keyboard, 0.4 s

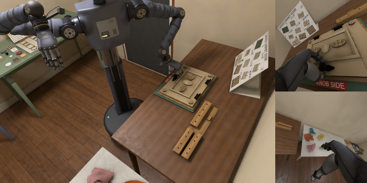R -418 489 708, 0 100 0, 38 0 -93, 96, tips 15 -12 123, 21 106 124, 4 106 125, -13 107 122, -28 104 102. L 178 989 1074, 1 100 0, -97 1 23, 32, tips 16 -23 125, 24 -70 125, 6 -70 125, -9 -41 59, -21 -40 53. Base. Camera 1052, -8 72 68, 99 11 0

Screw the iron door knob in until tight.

L> w1 q14 x20 thumb 1 -4 -2 index 0 1 0 middle 0 1 -1
